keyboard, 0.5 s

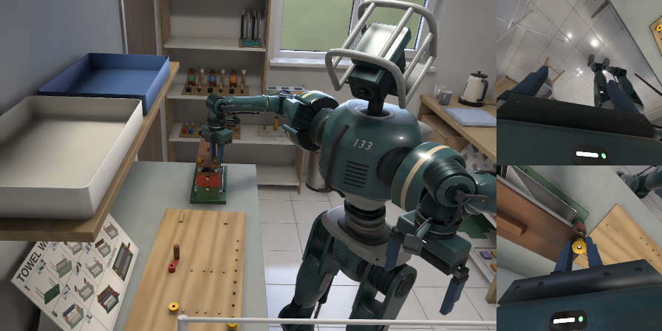R -87 691 1361, 0 100 1, 76 0 -65, 24. L 322 517 555, 0 100 0, -53 0 85, 110. Base. Camera 887, 2 47 88, 100 -4 0

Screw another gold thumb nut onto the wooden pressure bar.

R> r1 w1 q21 z15
